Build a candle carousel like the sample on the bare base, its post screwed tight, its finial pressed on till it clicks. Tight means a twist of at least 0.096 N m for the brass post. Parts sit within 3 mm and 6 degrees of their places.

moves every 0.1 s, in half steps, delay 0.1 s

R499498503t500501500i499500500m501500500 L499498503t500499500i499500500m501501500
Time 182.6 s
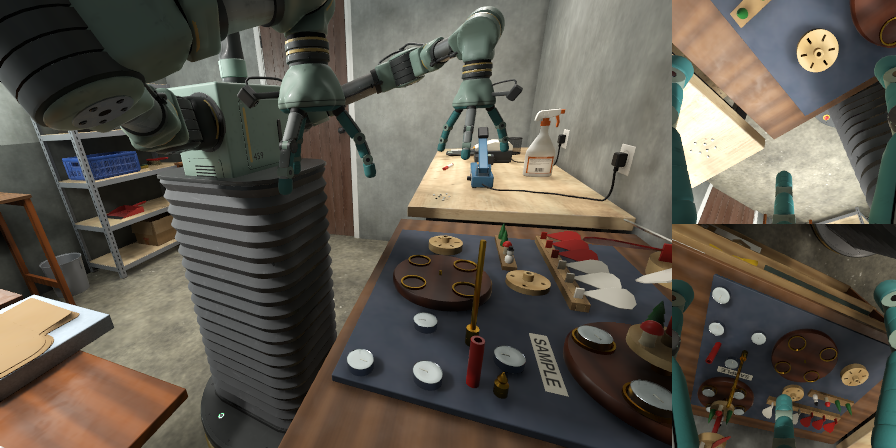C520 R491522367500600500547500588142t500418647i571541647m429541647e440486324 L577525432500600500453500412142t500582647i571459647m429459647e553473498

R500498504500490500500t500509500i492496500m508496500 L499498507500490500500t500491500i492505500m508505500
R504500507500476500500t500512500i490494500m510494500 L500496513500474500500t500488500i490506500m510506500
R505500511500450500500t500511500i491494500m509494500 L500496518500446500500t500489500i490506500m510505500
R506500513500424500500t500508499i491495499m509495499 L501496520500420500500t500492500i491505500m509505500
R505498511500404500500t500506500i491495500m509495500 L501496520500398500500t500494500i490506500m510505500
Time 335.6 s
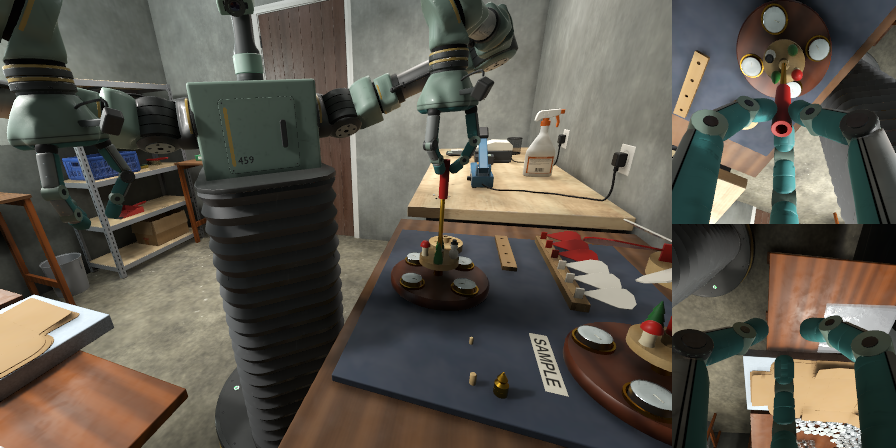C520 R413528348500600500427500431031t500477646i520512647m480512646e344478357 L546525384501600497425499434011t500513646i513492646m489494646e587470442

L499566503
L499576503499500498500
L499580503
L500580504e505532488
L499574503e505530488
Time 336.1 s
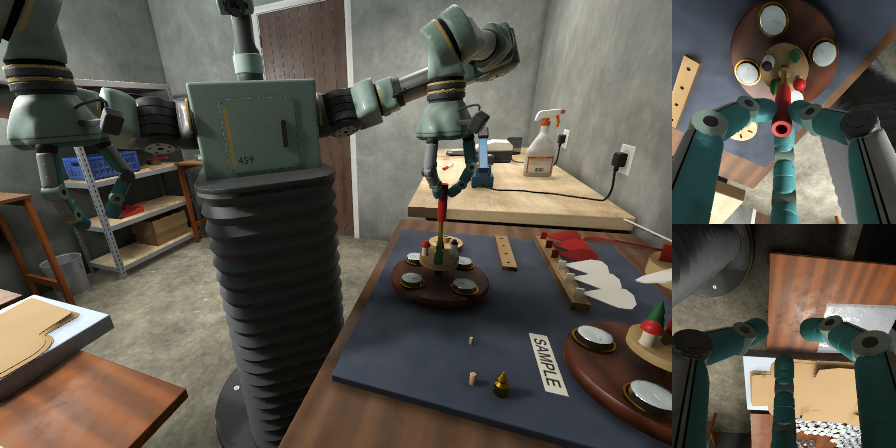C520 R413528348500600500427500431031t500477646i520512647m480512646e344478357 L546538384502600497425499434011t500513646i513492646m489494646e588477441

L500566504
L499548503
L499534503t500497499i494503497m504501499
L499518503
hold
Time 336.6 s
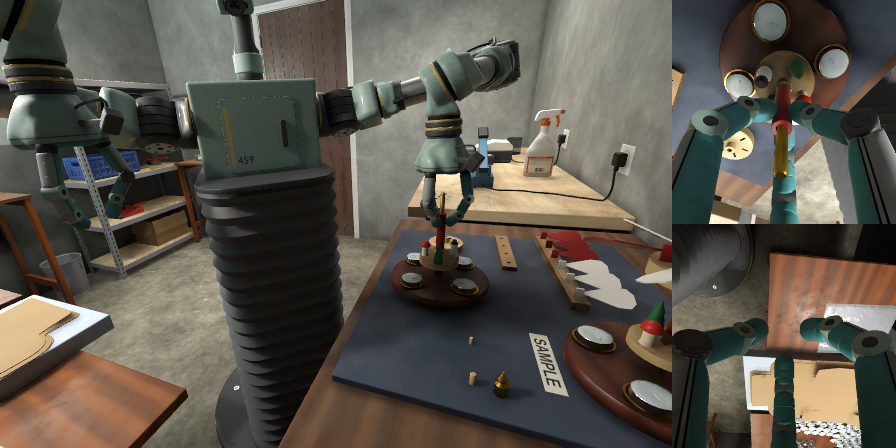C520 R413528348500600500427500431031t500477646i520512647m480512646e344477357 L546551384502600497425499434011t500513646i513492646m489494646e589482439

hold
Li494504497m505502498
L499500503t500496498i493504496m506502497
Lt500495498
Lt500498499i496502498m503501498
L499498503t500501500i500500501m500500501
Lt500502500i501499500m498499500
Lt500503500i502498500m497498500
Lt500504500i503498500m496498500
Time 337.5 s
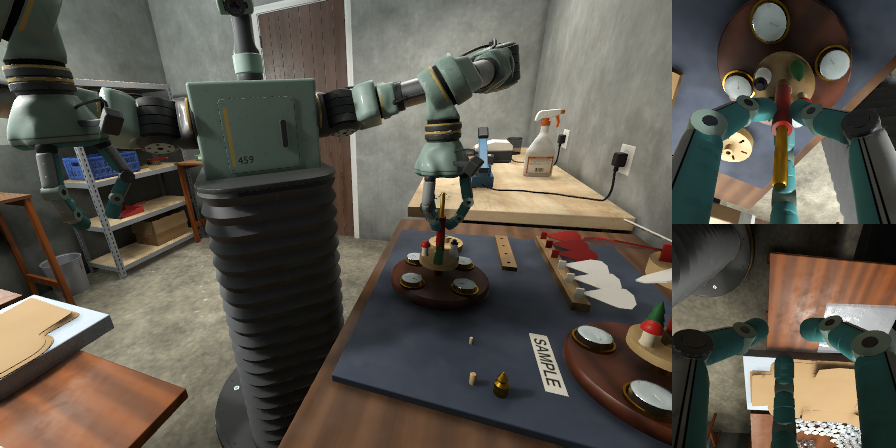C520 R413528348500600500427500431031t500477646i520512647m480512646e344477357 L546552384502600497425499434013t500514646i514492647m488493647e590483439

Lt500506500i506497500m494496500
Lt500505500i504498500m495497500
Lt500504500
hold
hold
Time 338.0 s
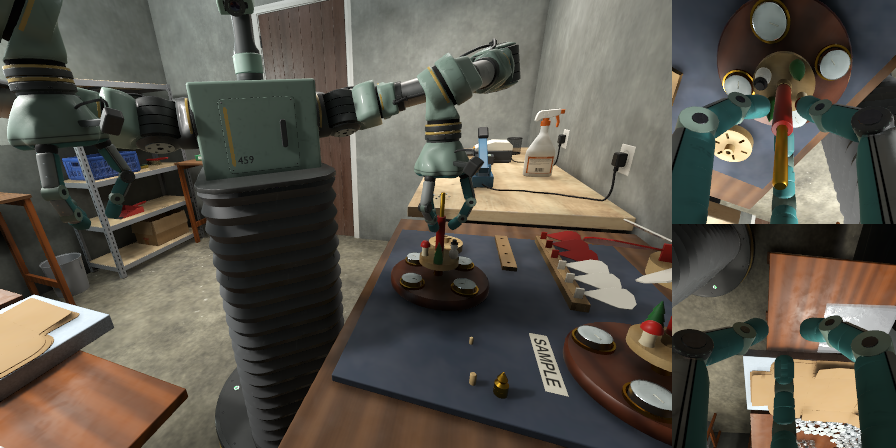C520 R413528348500600500427500431031t500477646i520512647m480512646e344477357 L546552384502600497425499434027t500521646i519489646m482489647e590483439

hold
L498496501
L499486503
L499472503
L499446503
L497420504
L499400512
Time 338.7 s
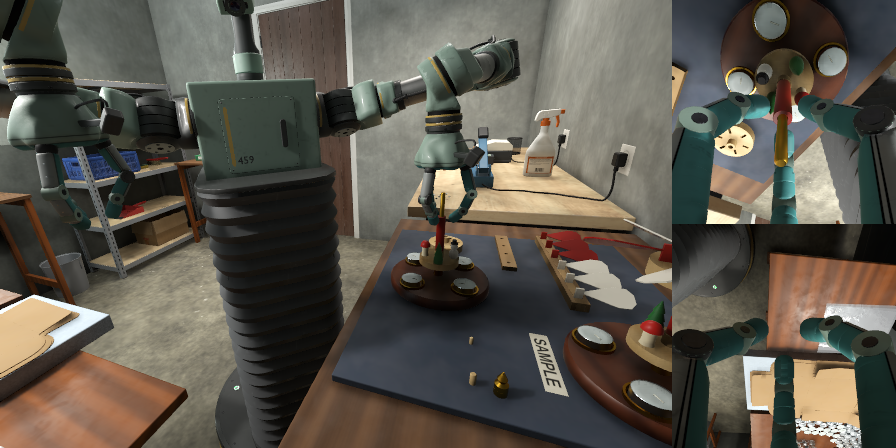C520 R413528348500600500427500431031t500477646i520512647m480512646e344477357 L546547384502600496425499434027t500522646i519489646m481489647e589481440

L505390524
L518422551500494500500
L536480583503486501500
L547544606503476501500
L554584616504470503500
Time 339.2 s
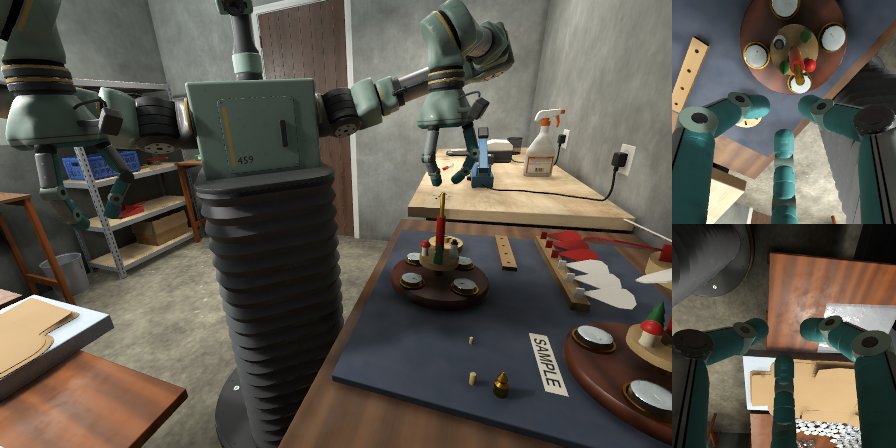C520 R413528348500600500427500431031t500477646i520512647m480512646e344477357 L549533393502600497428499430027t500522646i519489646m481489647e590475449

L554604614504468503500
L551612609504466503500
L545614601504468503500
L540616592503472501500
L532604574503480501500
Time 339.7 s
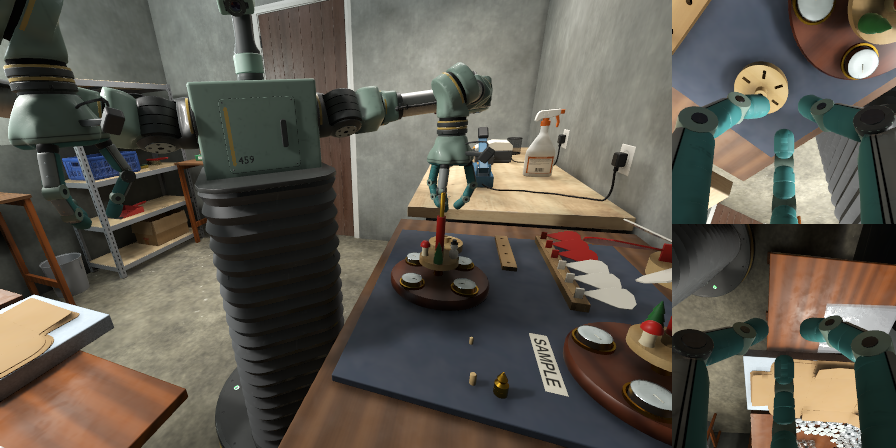C520 R414528348500600500427500431031t500477646i520512647m480512646e344477357 L560555415500600499446499416027t500522646i519489646m481489647e593495475

L520586550502488499500
L510556526
L503530512
hold
hold
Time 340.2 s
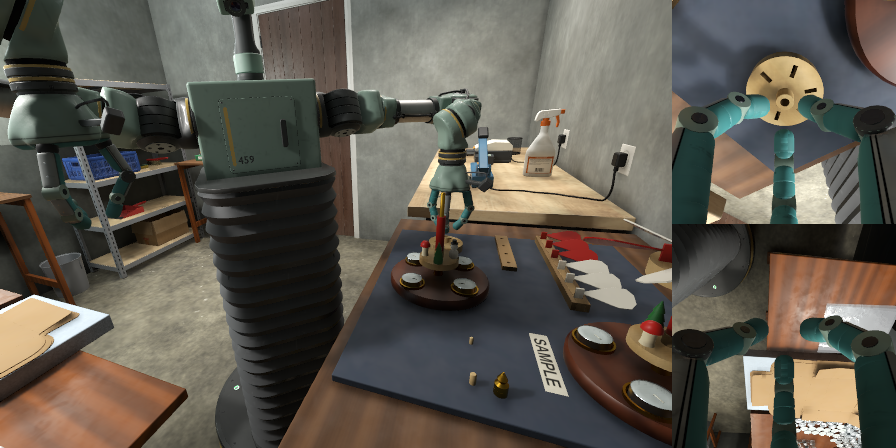C520 R414528348500600500427500431031t500477646i520512647m480512646e344477357 L564570423500600500452500412027t500522646i519489646m481489647e590504488

hold
L498496501
hold
L497496499
L499496498
L497496499
hold
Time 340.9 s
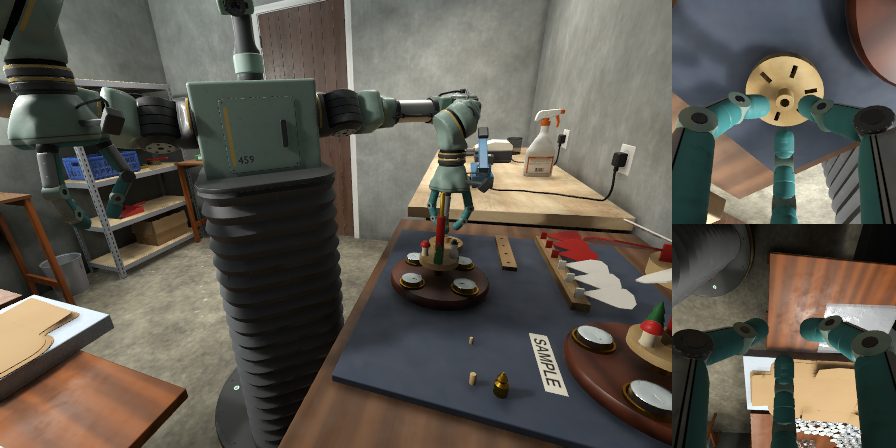C520 R414528348500600500427500431031t500477646i520512647m480512646e344477357 L564570423500600500452500412027t500522646i519489646m481489647e590504488

L498496501
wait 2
L498514501
L496530502
L496540502
L497538504
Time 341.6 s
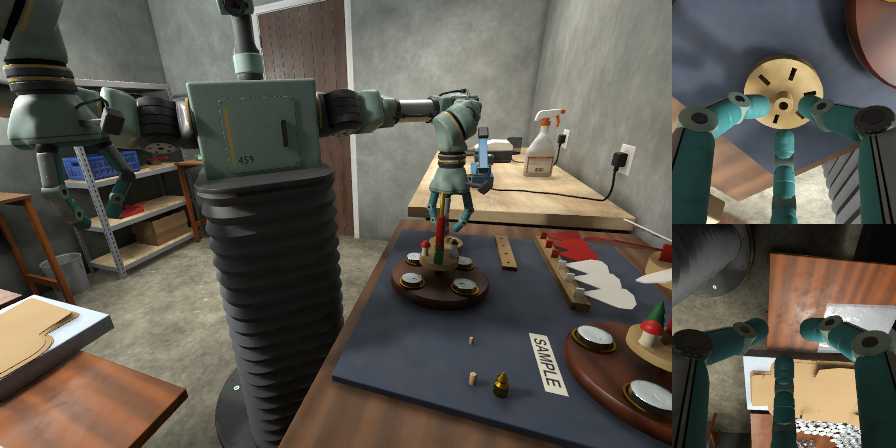C520 R413528348500600500427500431031t500477646i520512647m480512646e344477357 L564571423500600500452500412027t500522646i519489646m481489647e590504487

L499526503
hold
hold
L498498501t500497500i497502500m504502500
Lt500496500
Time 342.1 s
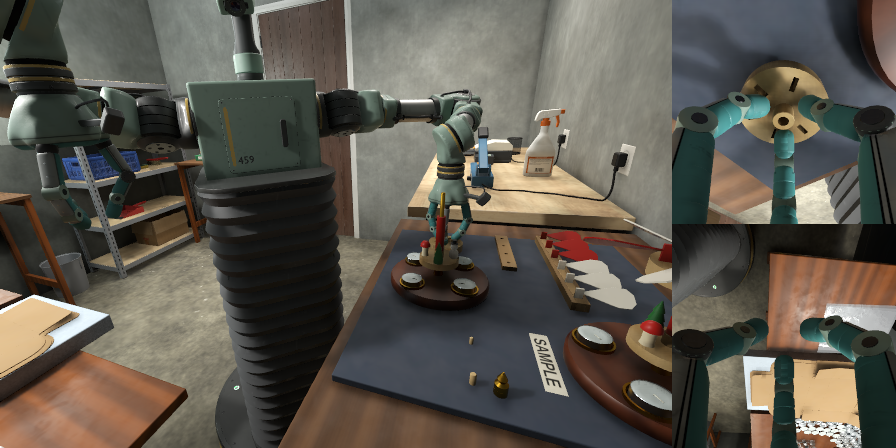C520 R414528348500600500427500431031t500477646i520512647m480512646e344477357 L563577423500600500452500412027t500522646i519489646m481489647e591504486

Li496502500m504502500
Lt500496500i496502500m504503500
Lt500496500i496502500m504503500
Lt500496500i496502500m505503500
Lt500496500i496502500m501500499
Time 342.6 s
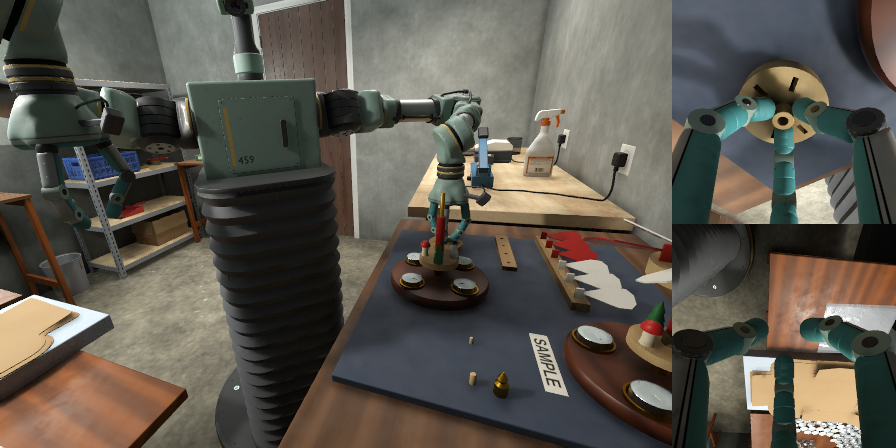C520 R414528348500600500427500431031t500477646i520512647m480512646e344477357 L563577423500600500452500412016t500516646i514492646m486492647e591504486

Lt500499500i498501499m503501499
Lt500496498i494504496m507504496
Lt500496497i493504495m509505495
Lt500497498i494503497m507504497
Lm506503497
hold
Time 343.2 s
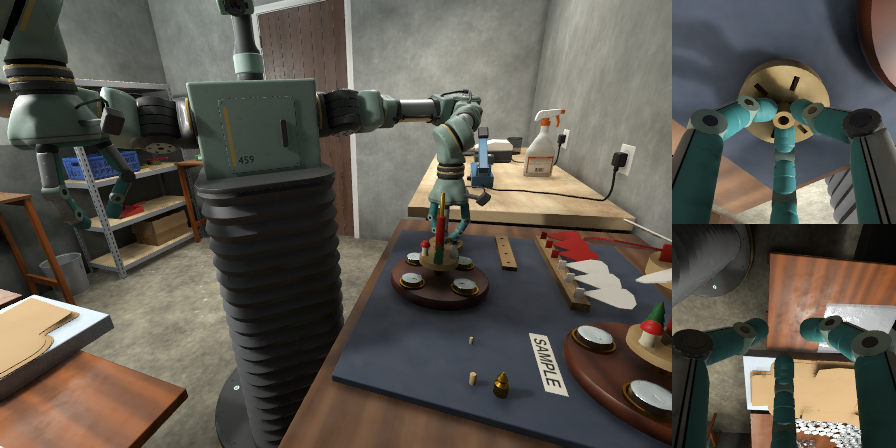C520 R414528348500600500427500431031t500477646i520512647m480512646e344477357 L563577423500600500452500412013t500515646i513493646m488494646e591504486

Lt500496498
hold
hold
L502478499i493503497m507503497
L504458494
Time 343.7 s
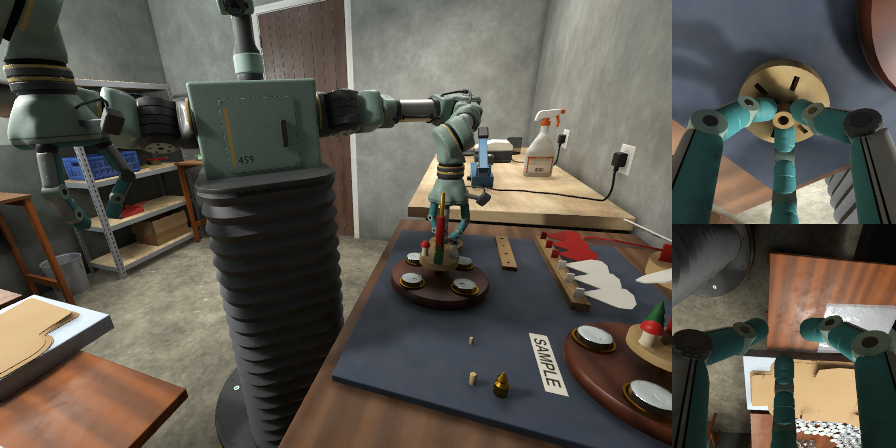C520 R414528348500600500427500431031t500477646i520512647m480512646e344477357 L563577423500600500452500412013t500515646i513493646m488493646e591504486

L500424478
L496396460t500496498
L487374442i493504496m507504496
L479362430t500495498i492504496m508504496
L469360422500506500500
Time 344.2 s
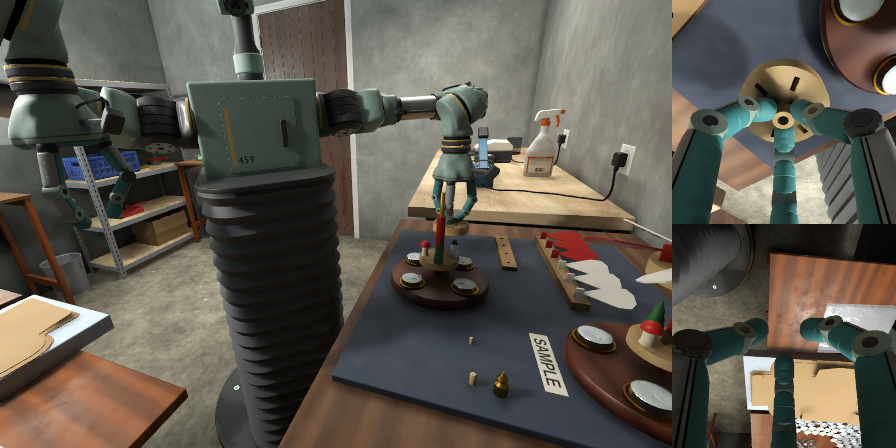C520 R414528348500600500427500431031t500477646i520512647m480512646e344477357 L563559416500600500452500412013t500515646i513493646m488494646e592501482

L464360417500518500500
L457364412500542500500
L453372407500566500500
L444394403500578500500
L439422403500576500500e469422382
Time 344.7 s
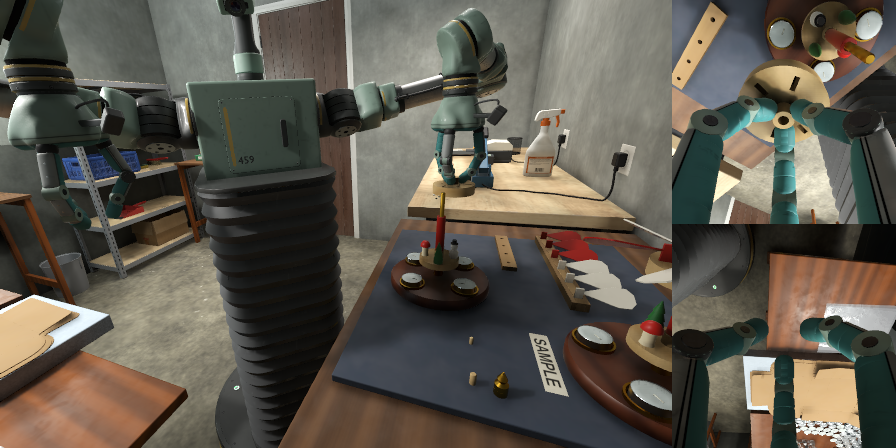C520 R414528348500600500427500431031t500477646i520512647m480512646e344477357 L555532398500600500432500427013t500514646i513493646m488494646e593484459

L444462418500556500500e471448400
L456494441498532501500e478472428
L474508470498514501500
L488508490
hold
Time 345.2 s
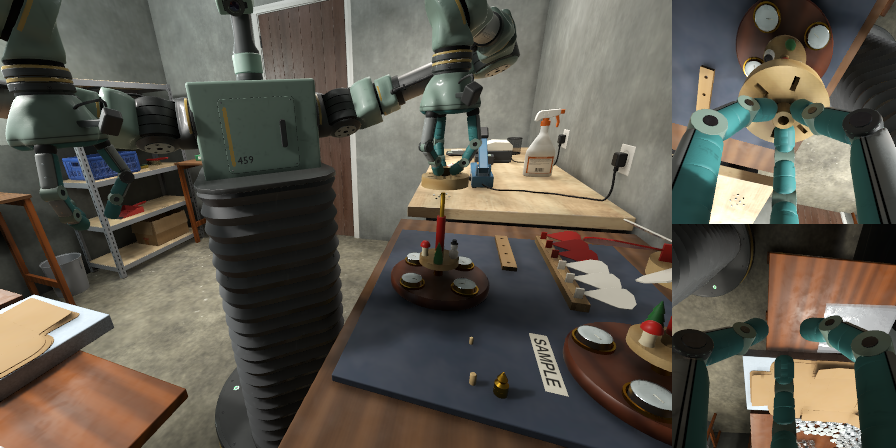C520 R413528348500600500427500431031t500477646i520512647m480512646e344477357 L546526384500600500413500452013t500514646i513493646m488494646e588474441

hold
hold
hold
hold
hold
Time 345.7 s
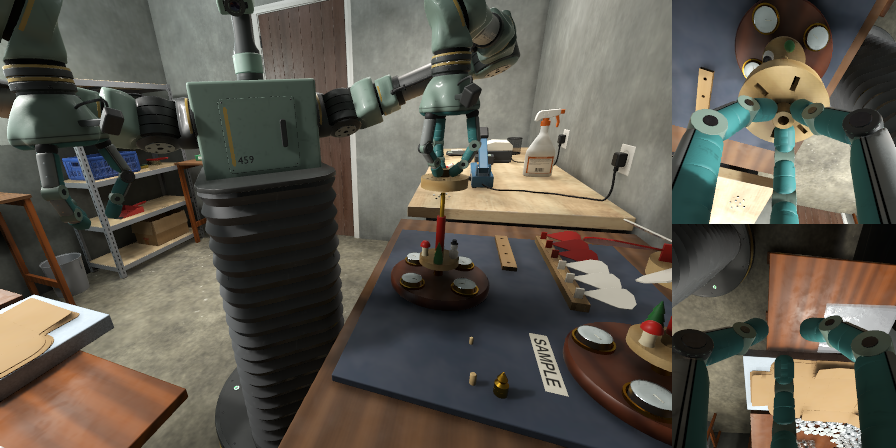C520 R413528348500600500427500431031t500477646i520512647m480512646e344477357 L546527384500600500412500452013t500514646i513493646m488494646e588474440

hold
L500498504
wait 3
L498506501502498499500
L498514501502494499500
L498520501
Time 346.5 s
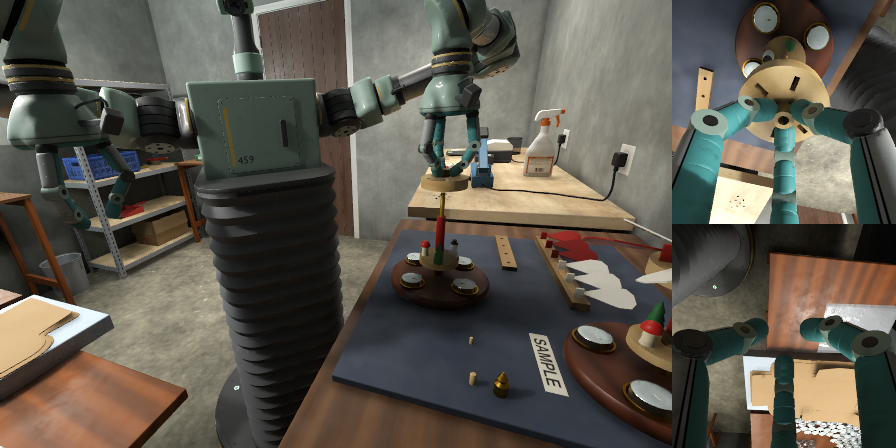C520 R413528348500600500427500431031t500477646i520512647m480512646e344477357 L546527384500600500413500451013t500514646i513493646m488494646e588474440

L499520503
L499518503
L499516503
hold
L499504503
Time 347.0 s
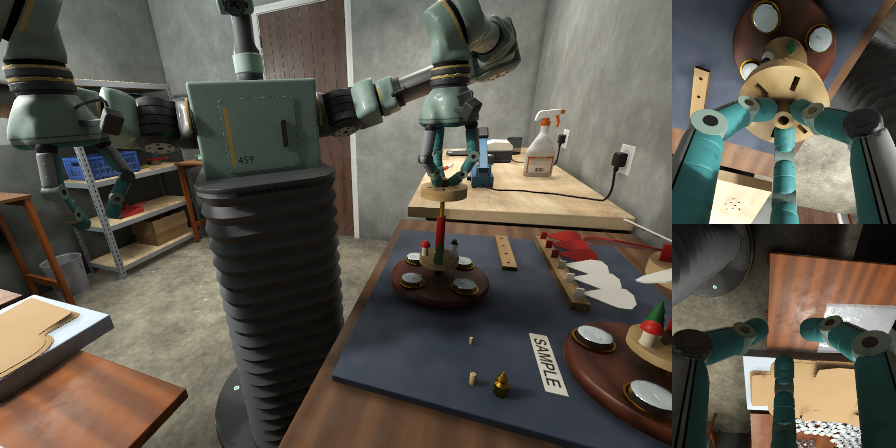C520 R413528348500600500427500431031t500477646i520512647m480512646e344477357 L546531384500600500414501449013t500514646i513493646m488494646e588476440

hold
hold
hold
L499514503
L500530500
L500540500
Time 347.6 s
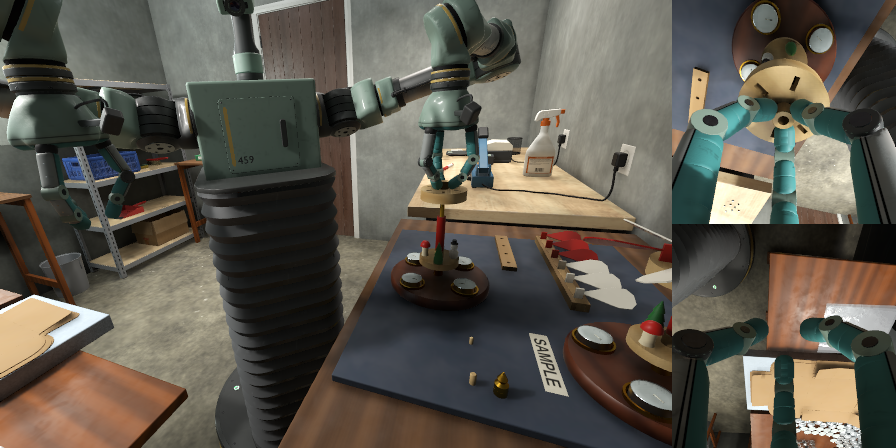C520 R413528348500600500427500431031t500477646i520512647m480512646e344477357 L546532384500600500414501449013t500514646i513493646m488494646e588477440

L500538500500500500500
L500530500
L498522501
L498512501
hold
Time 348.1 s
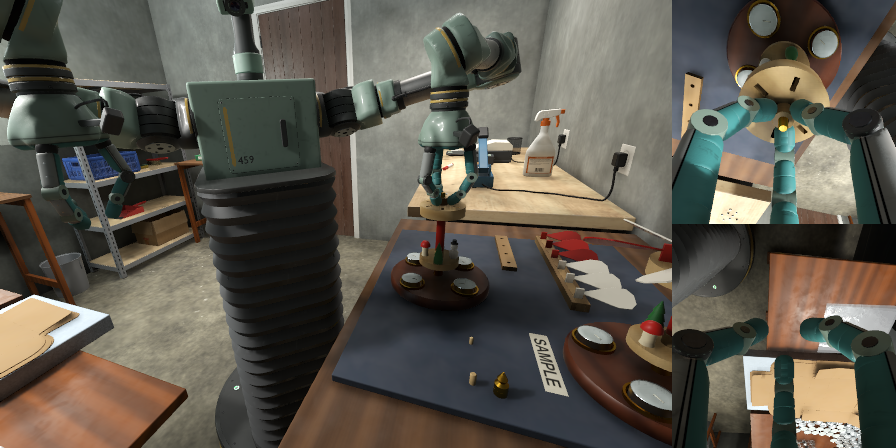C520 R413528348500600500427500431031t500477646i520512647m480512646e344477357 L546540384500600501414501449013t500514646i513493646m488494646e589481439

L501500502
hold
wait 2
Lt500497499i496502498m504502498
Lt500501500i499500500m501500500
Lt500502500i501499500m499499500
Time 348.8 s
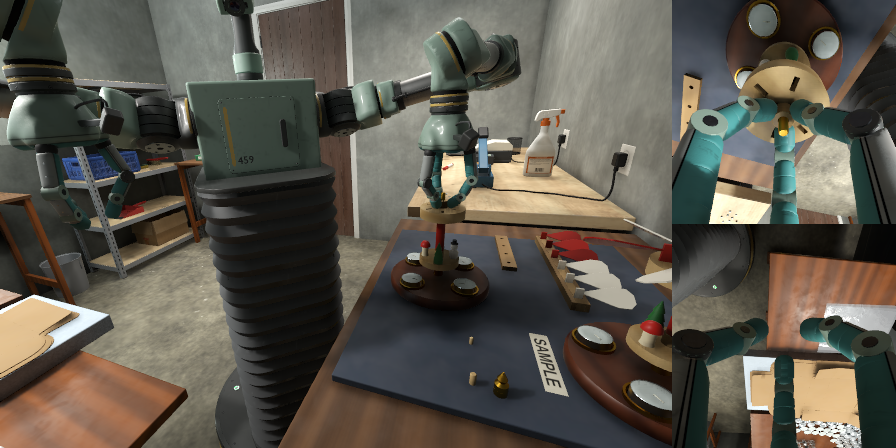C520 R413528348500600500427500431031t500477646i520512647m480512646e344477357 L546541384500600501414501449013t500514646i513493646m488494646e589481439

Lt500503500i503499500m498499500
Lt500504500i504498500m497498500
Lt500505500i504498500m495497500
hold
Li502499500
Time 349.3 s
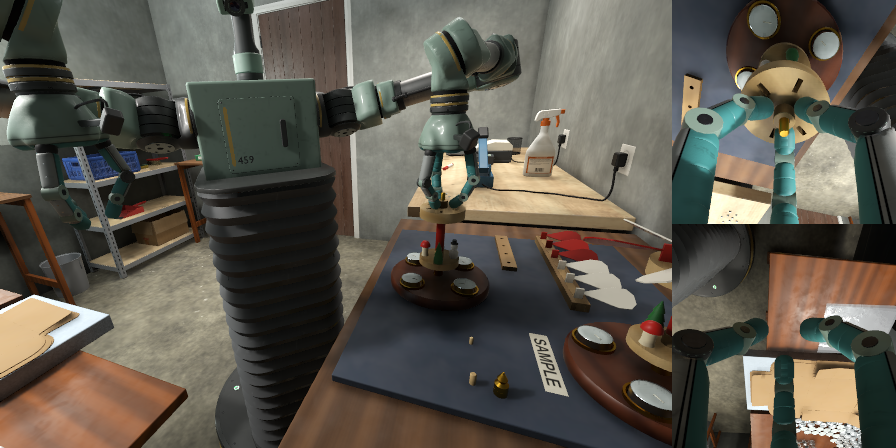C520 R413528348500600500427500431031t500477646i520512647m480512646e344477357 L546541383500600501414501449022t500519646i517491646m484492647e589481439

hold
Lm499499500
L498496501
hold
L498486501
L499474503
L504454505t500496501i496502501m505502500
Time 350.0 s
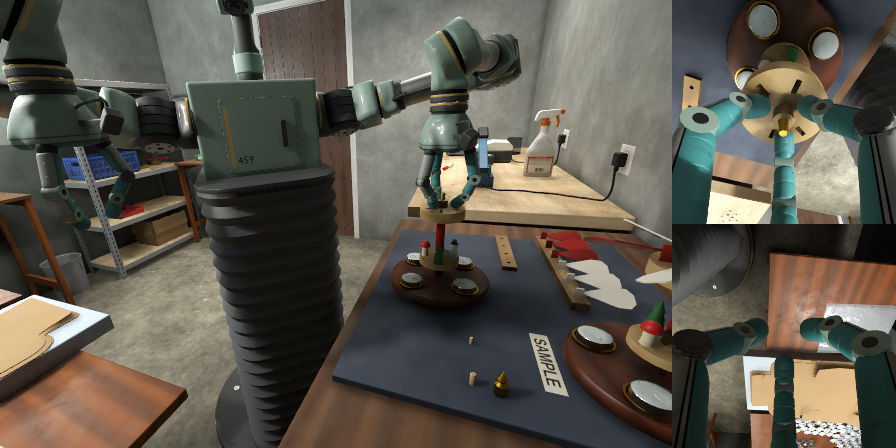C520 R413528348500600500427500431031t500477646i520512647m480512646e344477357 L546541383500600501414501449027t500521646i519490646m481489647e589481439

L514434511500498500500
L542440522500488500500t500496500i496502500m505502500
L580466541500474500500t500497499i495502498m504503498
L611504555500452500500t500498500i499501500m501501500
L629534564500430500500t500499500
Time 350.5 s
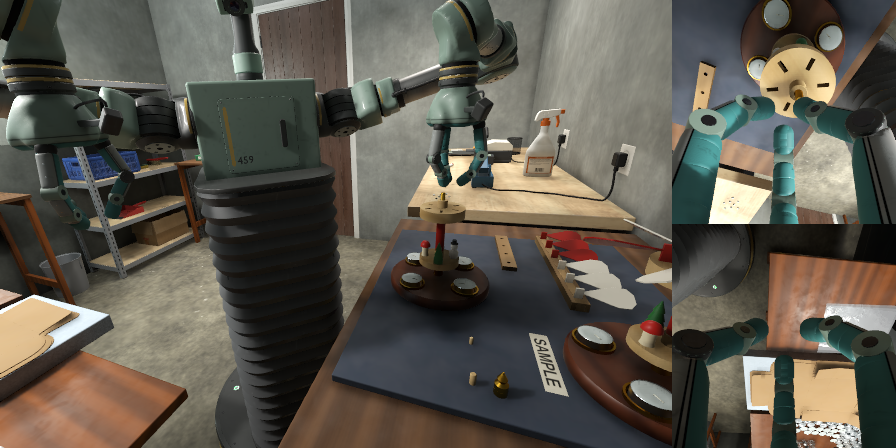C520 R413528348500600500427500431031t500477646i520512647m480512646e344477357 L552531386500600501417501445017t500517646i514492647m486492647e590478445

L630552566500412500500
L627560565499402498500
L624566562501398497500
L621568561501398497500
L621570561499396498500
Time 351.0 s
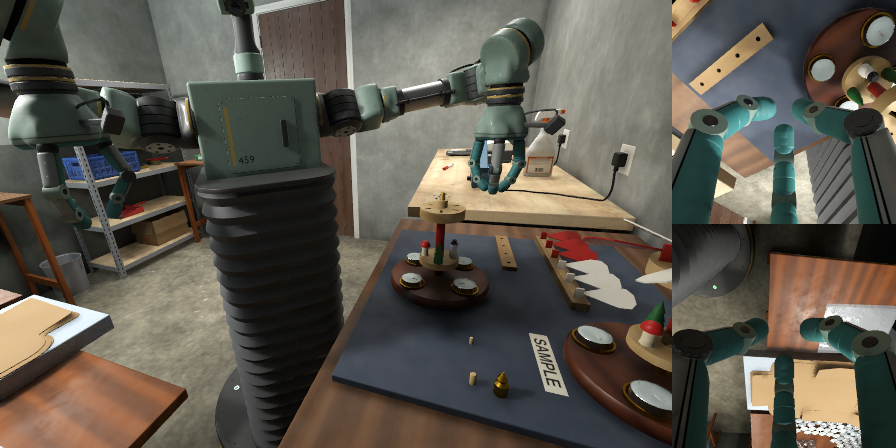C520 R414528348500600500427500431031t500477646i520512647m480512646e344477357 L578541399500600500462500407016t500516646i514492647m486492647e593490467

L621572561499396498500
L621574561499398498500
L618576560499404498500
L615574557499418498500
L609572554499436498500
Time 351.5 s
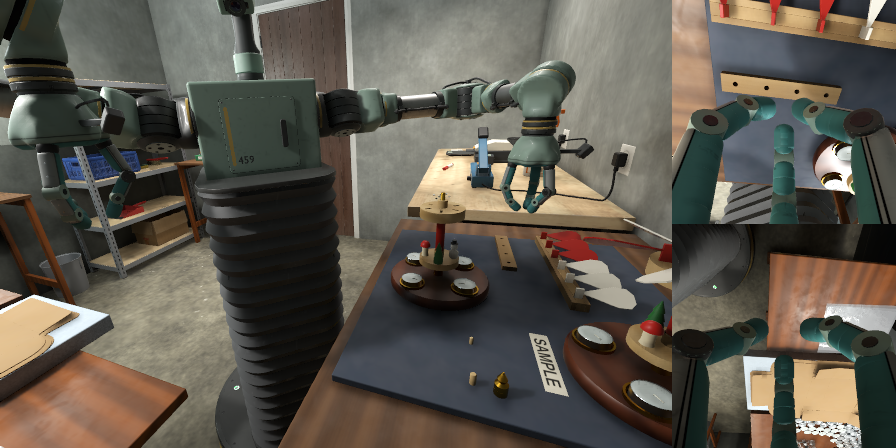C520 R414528348500600500427500431031t500477646i520512647m480512646e344477357 L604556411499600500534500406016t500516646i514492647m486492647e592499480

L591562545499458498500
L566550535499476498500
L540532523
hold
hold
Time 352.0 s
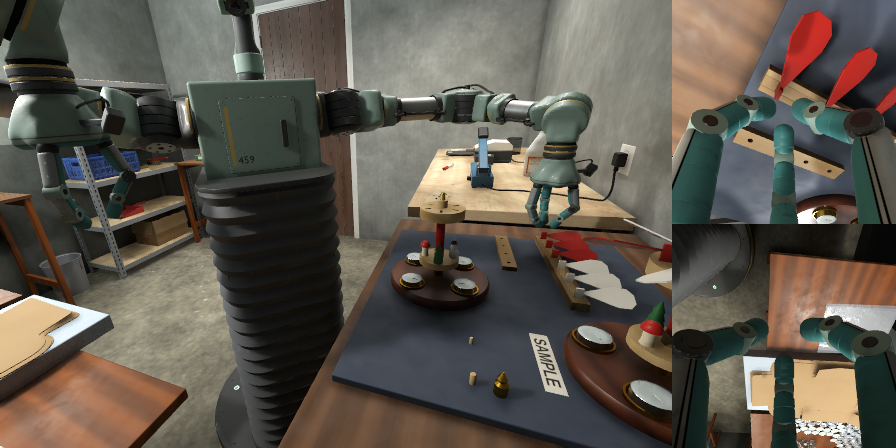C520 R414528348500600500427500431031t500477646i520512647m480512646e344477357 L622569419500600499562500421016t500516646i514492647m486492647e592502483

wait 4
L496496500
hold
hold
hold
L498510501502500499500
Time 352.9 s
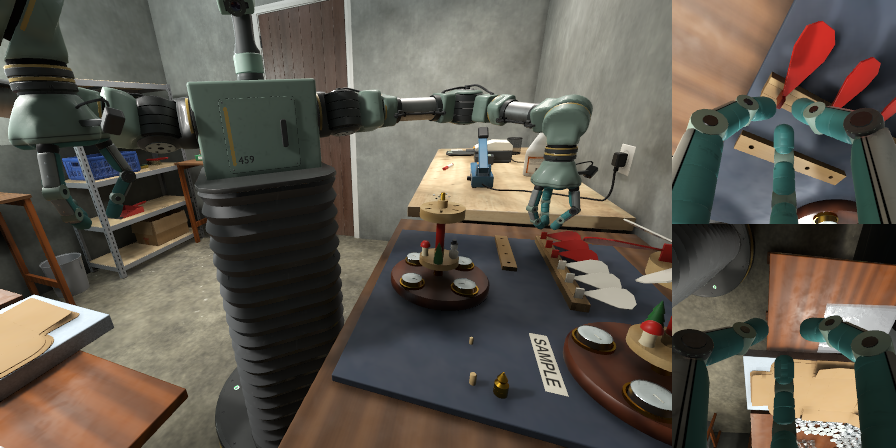C520 R414528348500600500427500431031t500477646i520512647m480512646e344477357 L622570420500600499562499421016t500516646i514492647m486492647e592502483

L498522501
L498532501
L498530501500500500500
hold
L498508501
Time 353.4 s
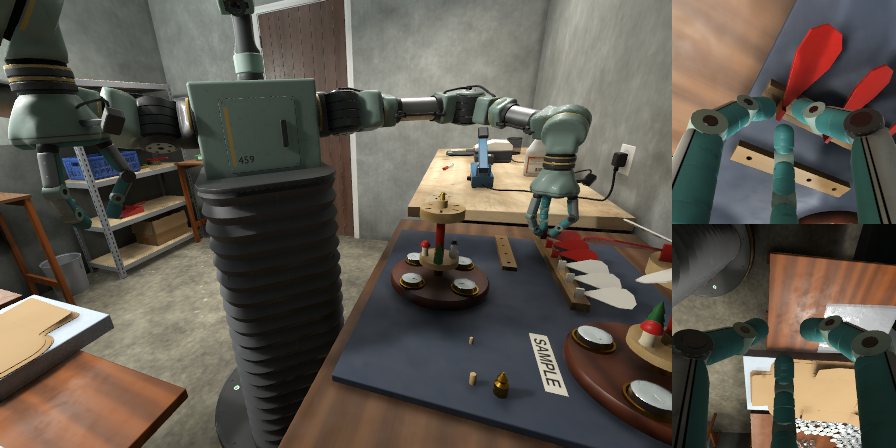C520 R414528348500600500427500431031t500477646i520512647m480512646e344477357 L622575419500600500562500421016t500516646i514492647m486492647e592502482

hold
Lt500496500i495502500m504502500
Lt500495500i494503500m505503500
Lt500495500i494503499
Lt500495500i494503499m505503499
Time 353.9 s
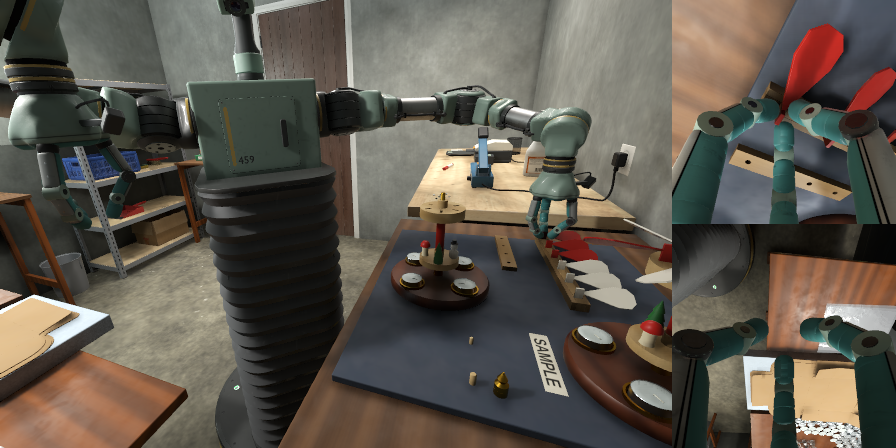C520 R414528348500600500427500431031t500477646i520512647m480512646e344477357 L622576419500600500562500421009t500512647i511494647m489494647e592502481

Lt500495500i499501499m501501499
Lt500495500
Lt500498499i495503498m504502499
Lt500496497i490506495m508504496
Lt500493495i486508492m512505494
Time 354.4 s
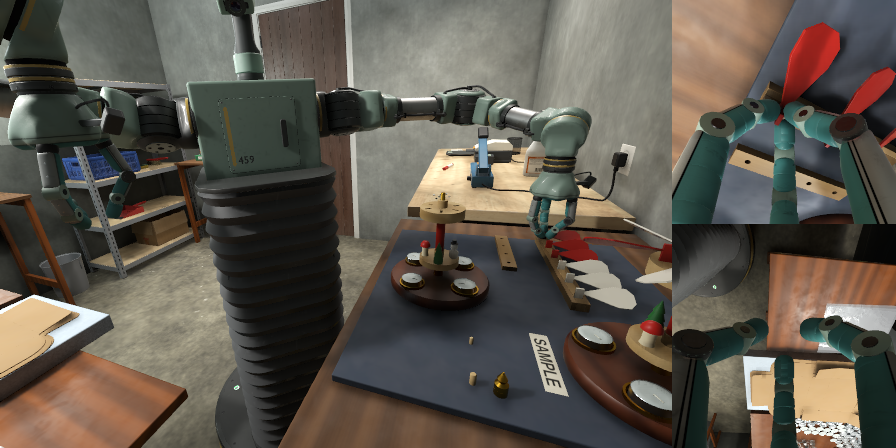C520 R414528348500600500427500431031t500477646i520512647m480512646e344477357 L622576419500600500562500421005t500509647i510494648m491495647e592502481

L496496502m510504495
Lt500494497i489507494m507501497
Lt500496498i491506495m505500498
hold
hold
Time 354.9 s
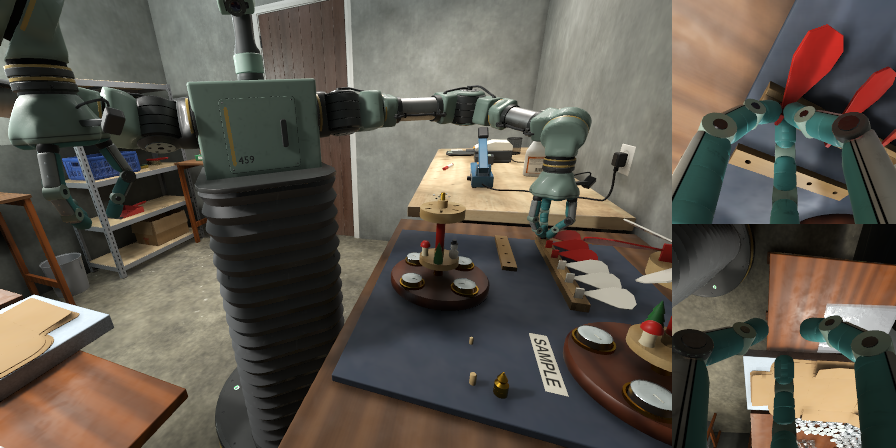C520 R414528348500600500427500431031t500477646i520512647m480512646e344477357 L622576419500600500562500421002t500508646i509495647m492497646e592502481

L498488501m506499498
L498478501
L498464501
L496454500
L488438497500506500500
L477426494500514500500
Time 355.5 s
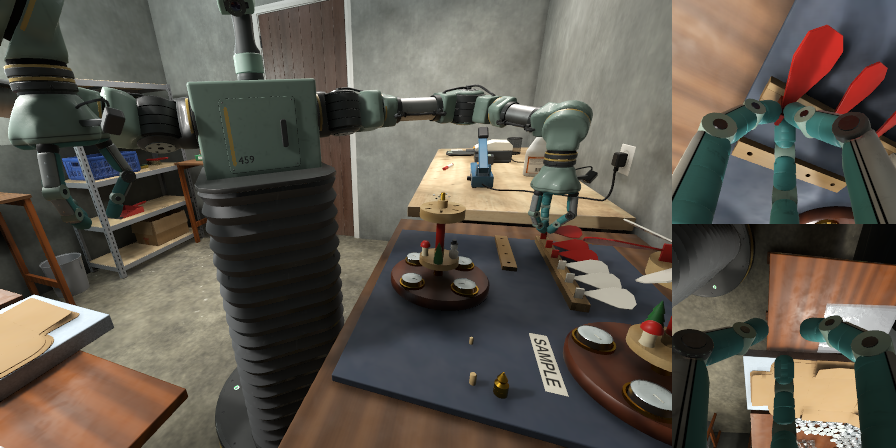C520 R414528348500600500427500431031t500477646i520512647m480512646e344477357 L622572419500600500562500421002t500508646i509494647m492497646e592502482

L449414483500542500500
L425410474500570500500
L414420469501596502500
L414434471501608502500i491507494m506499498
L422448472501614502500t500495497i490508493m507499497
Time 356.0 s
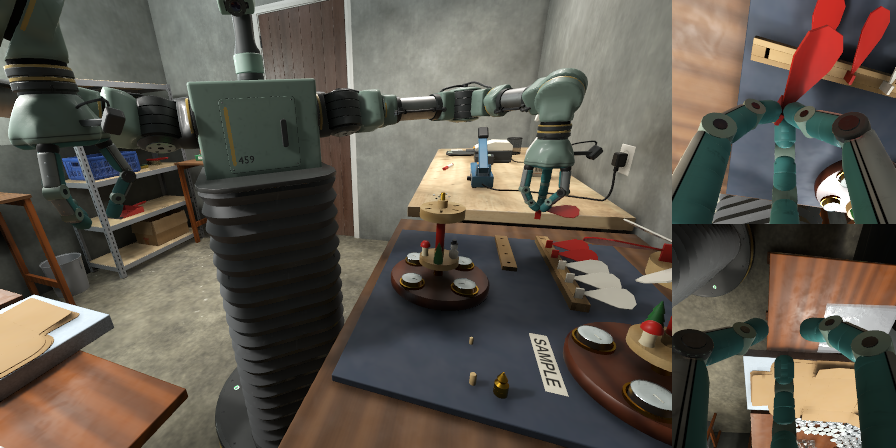C520 R414528348500600500427500431031t500477646i520512647m480512646e344477357 L612556416500600500533500406002t500508646i509494647m492497646e592501483

L425456474500616500500t500495498i491508494m506498498
L428460475500618500500t500495497i490508493m507499497
L428462475501618502500t501494497i489508493m508499497
L426464476501618502500i488509493
L425466474501616502500e503478465
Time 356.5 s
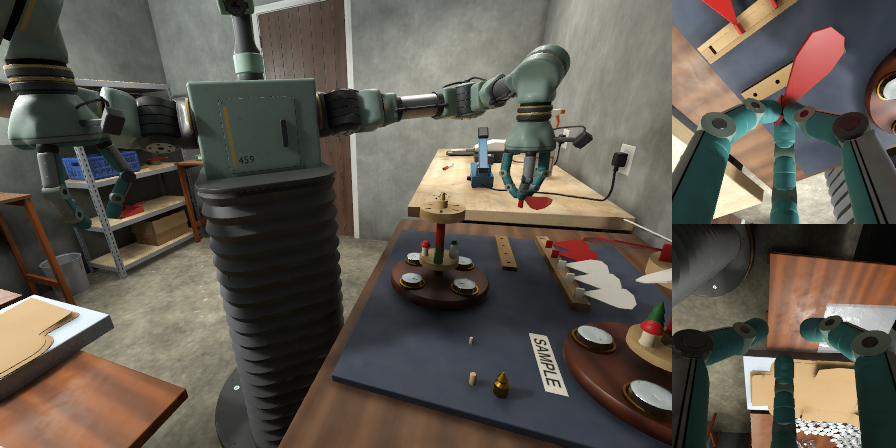C520 R414528348500600500427500431031t500477646i520512647m480512646e344477357 L597547410500600500452500412002t500508646i510495647m493496646e592498479

L425466474499616503500t501494497e505476464
L425466474499616503500t501494497e503470461
L425468474501616502500
L425468474501618502500
L425470474501618502500
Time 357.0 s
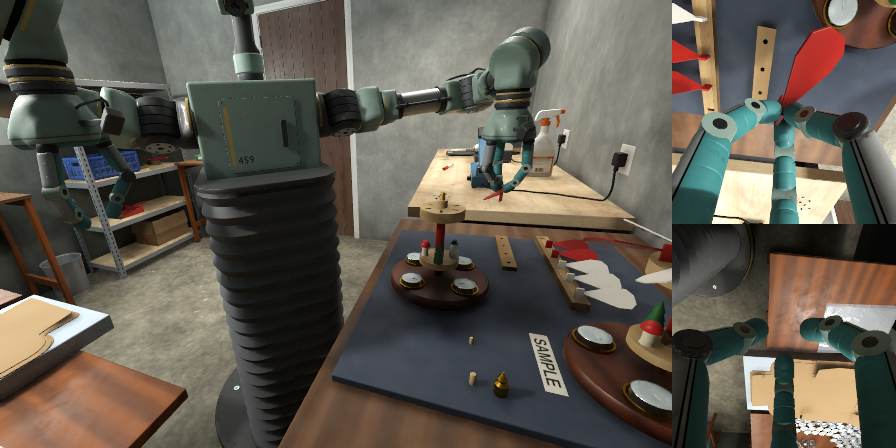C520 R414528348500600500427500431031t500477646i520512647m480512646e344478357 L582541404500600501403500476002t500508646i510495647m493496646e593494472

L425470474499618503500
L424472472499616503500
L422472473499616503500
L417472472499616503500
L412472470499614503500
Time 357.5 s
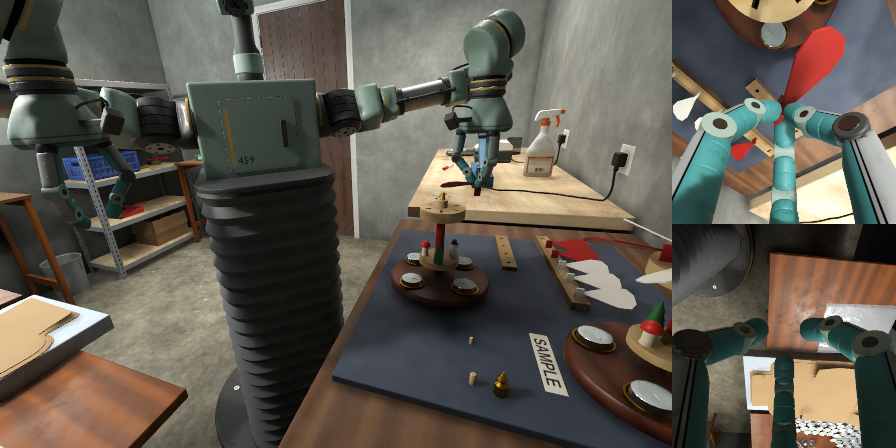C520 R414528348500600500427500431031t500477646i520512647m480512646e344478357 L566535398500600501418499557002t500508646i510495647m493496646e593487462

L397474463499604503500
L389480461499590503500t501496498i490508494m504498499
L404494467498562501500t501496498
L430510476498534501500t501496498
L462512490t501496498m505499498
